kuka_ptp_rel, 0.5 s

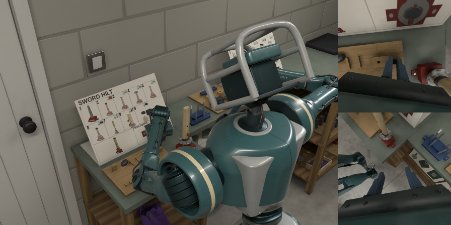R joints 100 93 -99 116 -73 68 -38, 390 -352 1007, 25 40 -88, 86 -51 0, 55. L joints 49 -7 -47 72 23 -94 -152, 540 -58 878, 28 -10 -95, -35 -94 -1, 11. Torso joints 411. Base. Camera -384 627 1791, 65 -53 -55, -64 -77 -1

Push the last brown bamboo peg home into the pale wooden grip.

L: PTP_REL {A1 0.41, A2 1.68, A3 -1.78, A4 8.86, A5 -3.04, A6 -2.23, A7 3.09}
L: GRIP(0.0)
